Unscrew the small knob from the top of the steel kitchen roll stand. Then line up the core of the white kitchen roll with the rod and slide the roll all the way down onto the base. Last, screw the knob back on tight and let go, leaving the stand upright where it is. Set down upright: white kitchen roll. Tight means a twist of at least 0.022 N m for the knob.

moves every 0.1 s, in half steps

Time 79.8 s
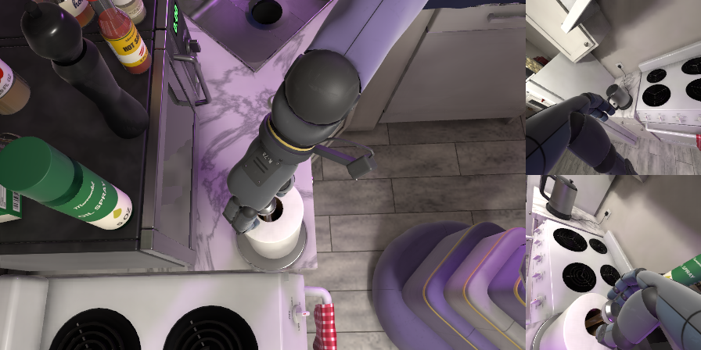C572 R492630279501600499422500438040t516512605i526568607m507568607e557558344 L574574184500600500569501572083t517511604i526408607m507408607e653548159

hold
hold
Rt500506500i500494500m500494500
Rt501502500i500499500m500499500
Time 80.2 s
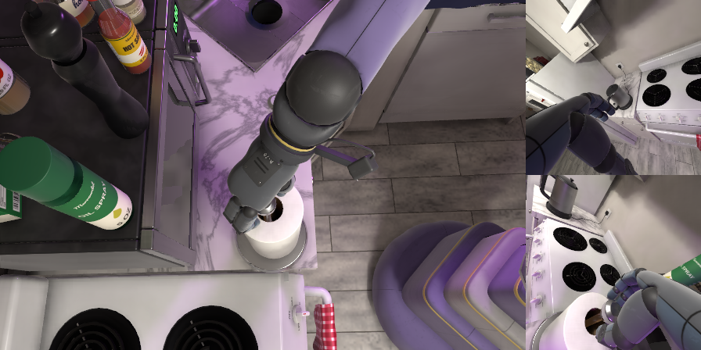C572 R492630280500600500422501438038t516513605i526567607m507567607e557558344 L574574184500600500569501572083t517511604i526408607m507408607e653548159

R504496499500502500500t501507499i500496499m500498499
Rt500504500i500495500m500495500
R504498499500504500500i500495500m500495500
R504498501500508500500t500499500i500496500m500496500
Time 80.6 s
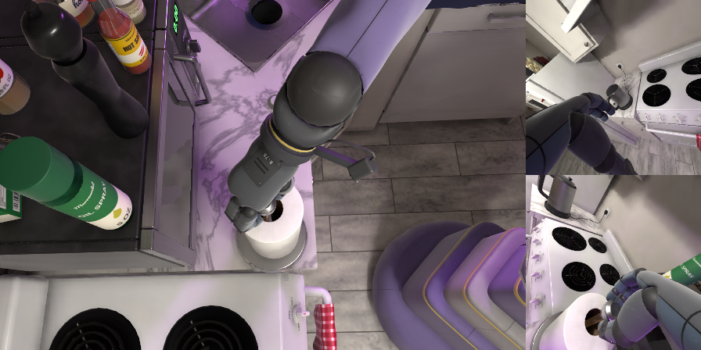C572 R492630279501600500420501439028t517518605i526562606m507562606e557558344 L574574184499600500569501572083t517511604i526408607m507408607e653548159

R504498501500522500500t500501500i500499500m500500499e498490490
R504498501500538500500t501506499i500496499m500499499e497488488
R504496501500548502500t500508499i500495498m500498499
R504496499500552502500t500505499i500496499
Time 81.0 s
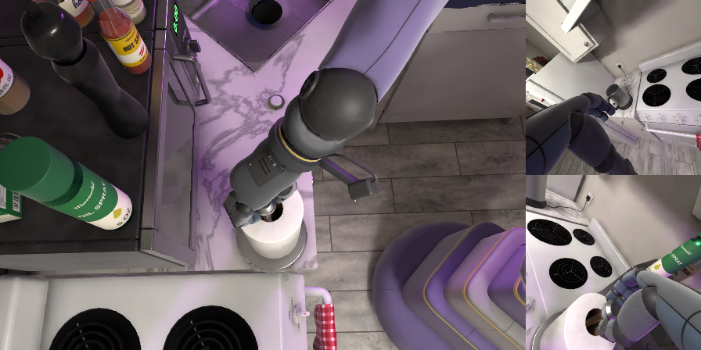C572 R492630280501600501408501461026t517519605i526561606m507561606e557555342 L574574184500600500569501572083t517511604i526408607m507408607e653548159

R504496499500564502500t500506499i500495499m500497500
R504496499498576500500t500507499i500494499
R504496499499584502500t500509498i500493498m500496499e465512466
R504496499500592502500t500510498i500492498
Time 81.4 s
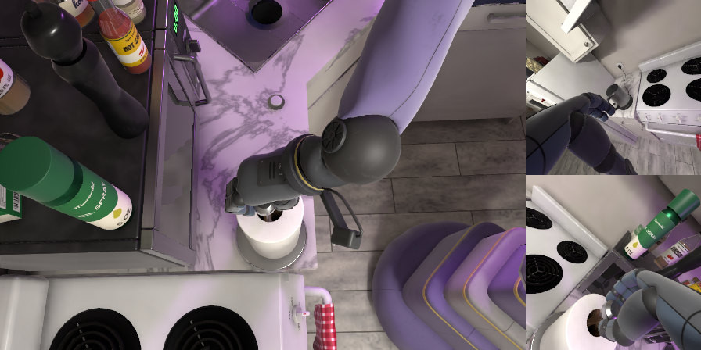C572 R492630279501600500400501505026t517520605i526561606m507561606e552557337 L574574184499600500569501572083t517511604i526408607m507408607e653548159

R502496500500600502500t500512498i500491498m500495499e455492427
R502496501500602502500t501513497i500490497
R504494501500600502500
R504496501500600502500i500491497
